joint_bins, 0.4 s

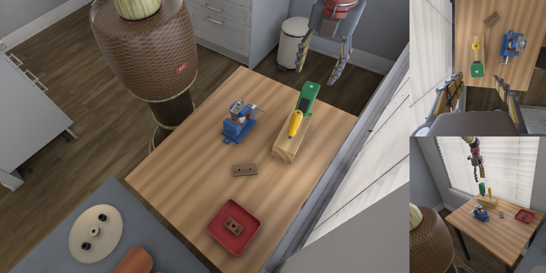R joints -10 26 27 78 0 48 88, 671 113 278, 0 1 -100, -98 -21 -1, 76. Torso joints 368. Camera 840 -403 737, -46 31 -83, 71 70 -13

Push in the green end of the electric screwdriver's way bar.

126 135 131 126 126 121 131 147 128
